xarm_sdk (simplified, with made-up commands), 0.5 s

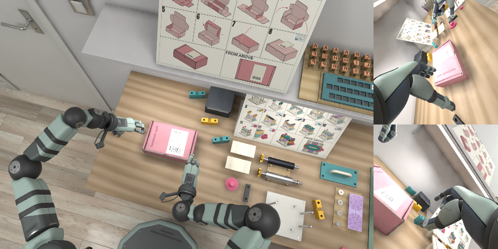R 495 -57 938, 61 5 -79, 79 5 61, 38, tips 12 4 105, 13 74 105, 5 37 62, -8 34 55. L 537 214 950, 0 3 -100, -48 88 3, 81, tips 12 9 104, 18 -88 105, 3 -88 105, -10 -88 103. Base. Camera 277 -124 1980, 33 12 -94, 30 -95 -1
right.set_servo_cartesian([494.9, -56.7, 938.4, 142.4, -0.7, 93.8])
right.set_gripper_position(405)
right.move_thumb(12.3, 4.3, 104.8)
right.move_index(12.9, 73.8, 105.0)
right.move_middle(5.5, 36.9, 62.2)
right.move_ring(-8.3, 34.1, 55.5)
left.set_servo_cartesian([537.5, 213.7, 949.6, 178.4, 0.5, -151.4])
left.set_gripper_position(850)
left.move_thumb(12.5, 8.8, 103.8)
left.move_index(17.7, -88.1, 104.5)
left.move_middle(3.3, -87.8, 105.2)
left.move_ring(-10.4, -88.1, 102.6)
base.move(0.0, 0.0, 0.0)

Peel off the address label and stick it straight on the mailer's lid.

finish()
